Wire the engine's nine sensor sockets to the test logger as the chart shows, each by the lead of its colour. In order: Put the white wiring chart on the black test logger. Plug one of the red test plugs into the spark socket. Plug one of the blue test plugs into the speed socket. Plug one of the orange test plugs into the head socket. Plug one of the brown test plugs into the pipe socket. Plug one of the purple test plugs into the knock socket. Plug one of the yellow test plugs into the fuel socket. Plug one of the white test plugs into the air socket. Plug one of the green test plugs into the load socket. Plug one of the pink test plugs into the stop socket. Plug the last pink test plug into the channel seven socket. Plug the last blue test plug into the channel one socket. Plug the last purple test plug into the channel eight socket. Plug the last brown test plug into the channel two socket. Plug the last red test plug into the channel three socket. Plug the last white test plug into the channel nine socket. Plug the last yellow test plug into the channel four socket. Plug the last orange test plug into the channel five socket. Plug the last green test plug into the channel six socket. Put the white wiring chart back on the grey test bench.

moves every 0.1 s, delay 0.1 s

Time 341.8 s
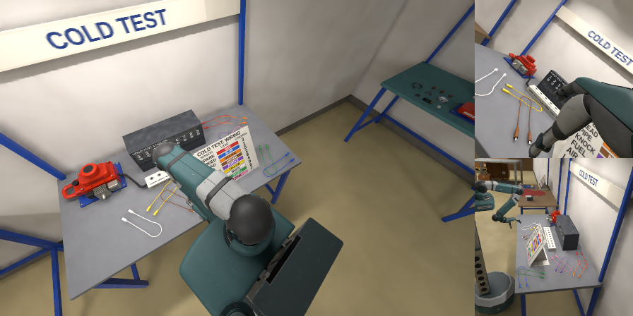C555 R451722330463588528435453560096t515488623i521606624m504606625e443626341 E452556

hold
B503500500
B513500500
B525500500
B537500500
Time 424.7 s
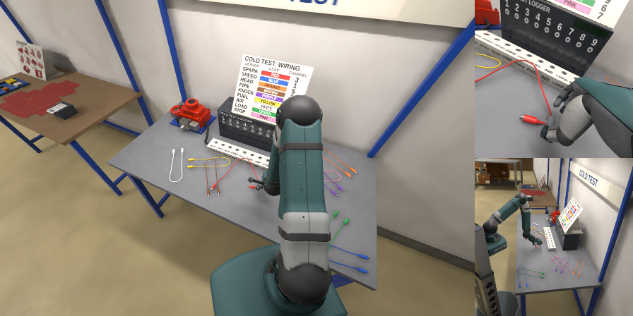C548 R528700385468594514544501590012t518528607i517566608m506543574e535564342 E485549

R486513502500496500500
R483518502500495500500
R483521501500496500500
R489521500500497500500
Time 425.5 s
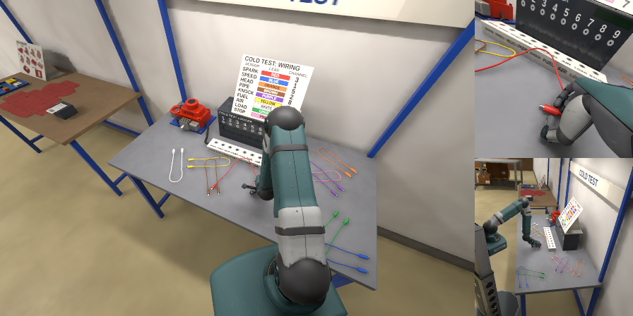C548 R521712386468594512537501593012t518528607i517566608m506543574e530576348 E485549

hold
hold
Rt500504500i501495500
hold
R500501500
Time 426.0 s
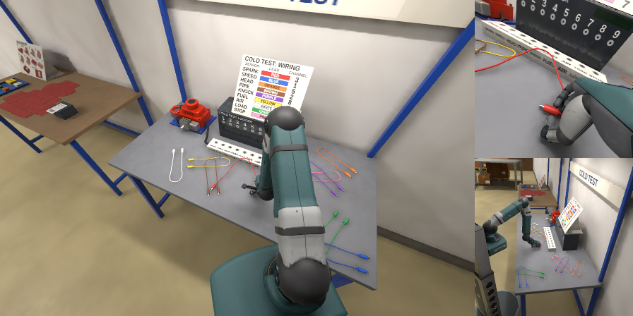C548 R521712386468594512537501593011t518528607i517566608m506543574e530576349 E485549

Rt500503500i500495500
Ri500495500
Ri500495500
Rt500502499i501497499
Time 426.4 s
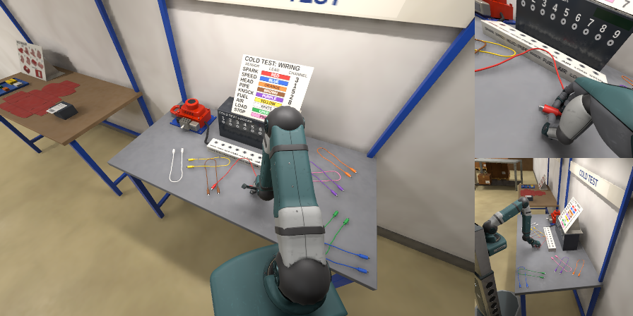C548 R521712386468594512537501593004t518533607i518559608m506543574e530576349 E485549

Rt501509495i502491495m500500498
Rt501516491i503485491m500500497
R500500500t501515492m500500497
R500498500t501510495i502490495m500500497
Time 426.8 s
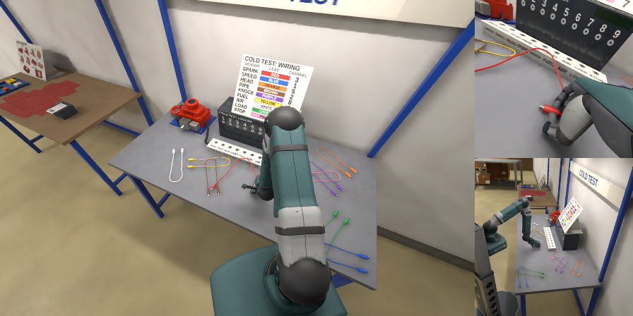C548 R521713386468594512537501593001t518534606i519557607m506543572e530576349 E485549

R500496500t501507497i501493497m500500497
R500493500m500500497
R500490500m500500497
R500488500t500508496i500492496m500500497
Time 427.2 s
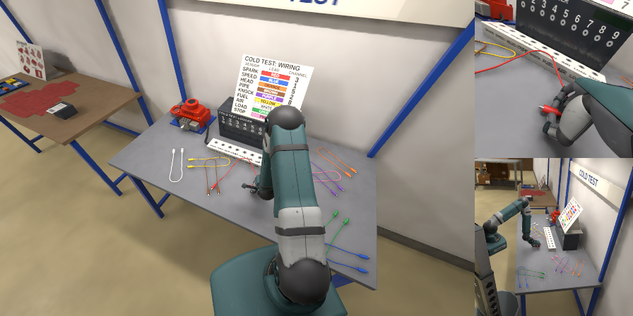C548 R521711386468594512537501593001t518534606i520557607m506543569e530574348 E485549

R500487500
R500488500m500500497
R500492500
hold
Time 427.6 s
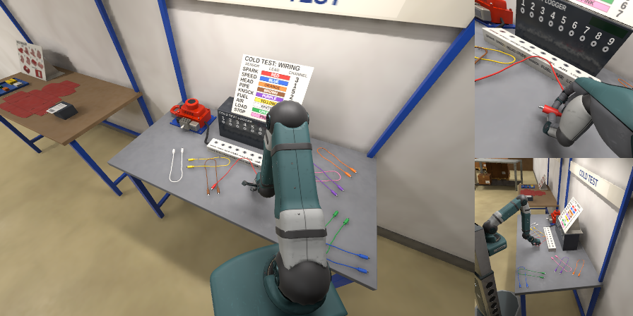C548 R521706386468594512537501593001t518534606i518557607m506544565e531569345 E485549

Rt501508496m500501499
hold
R500497500
R500485500500499499500
R500470500500496497500
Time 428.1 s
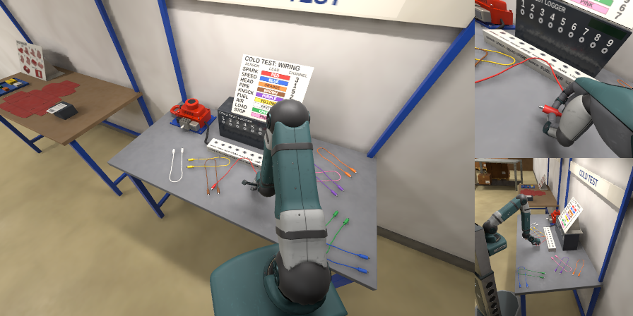C549 R521705386468594512537501593002t518534606i518557607m506544563e531568344 E485549

R502456500498488490500
R503448499496480483500t501509496i502491496m500501499
R504447499495473479500
R504448499495469477500t501511495i502490495
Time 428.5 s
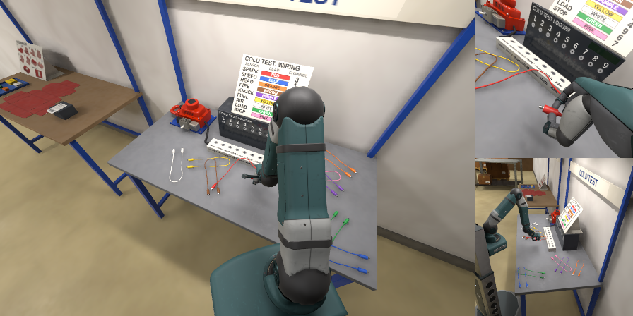C548 R522688386480598505521499598002t518534606i519557608m506545563e531552331 E485549

R504450499495468477500t502513493i502488493
R504451498496468478500t502514492i502487492
R504451497496468479500t502516491i503486491
R505450497497467479500t502517490i504485490
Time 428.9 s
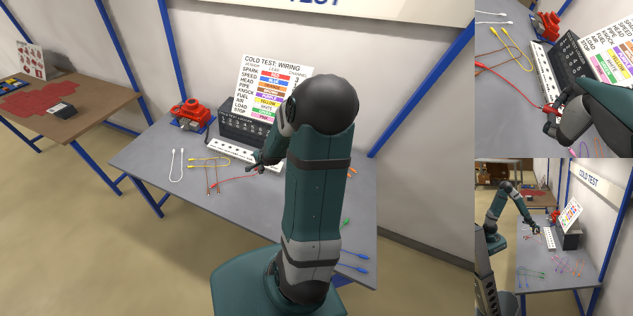C548 R525666385513599497476506597002t518534606i519556608m506545562e532538311 E485549

R505449497498466479500
R505448497499465479500
R506447496499465479500
R507446496500465479500
